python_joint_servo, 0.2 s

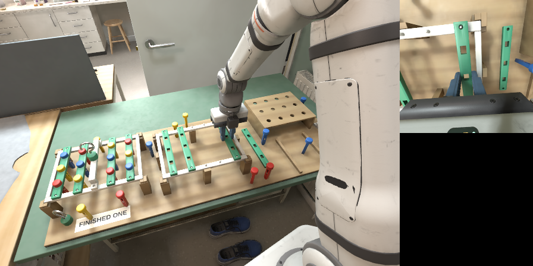R joints 12 27 117 0 36 2, 514 -98 103, 0 0 -100, -25 -97 0, 22. Torso joints 544. Base. Camera 104 221 632, 63 -33 -70, -49 -87 -3
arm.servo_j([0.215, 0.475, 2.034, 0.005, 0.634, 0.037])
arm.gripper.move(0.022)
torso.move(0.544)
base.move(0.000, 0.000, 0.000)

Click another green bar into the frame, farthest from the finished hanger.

arm.servo_j([0.215, 0.498, 2.033, 0.007, 0.617, 0.034])
arm.gripper.move(0.012)
